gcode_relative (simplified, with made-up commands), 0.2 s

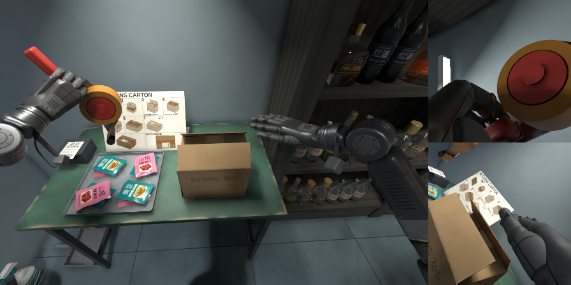R 461 -158 1078, 25 29 -92, 61 70 38, 28, tips 55 104 74, 26 141 101, 4 153 102, -17 145 97, -41 124 83. L 536 415 1224, 91 41 -9, -41 83 -38, 16, tips 15 -29 124, 25 -60 125, 5 -60 125, -12 -60 122, -26 -61 109. Base. Head 2 43. Camera 75 5 1467, 72 3 -69, 4 -100 0

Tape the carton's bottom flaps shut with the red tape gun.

T1 G91 G1 X25.8 Y26.4 Z-23.8 A0.2 B-0.4 C-3.3 S28.1
T1 M100 (little) 0.3 -1.7 1.2
T2 G91 G1 X5.0 Y-34.9 Z0.8 A-5.3 B-2.9 C-5.5 S0.8
T2 M100 (thumb) 0.5 -0.1 -1.1
T2 M100 (little) -1.0 0.2 0.2
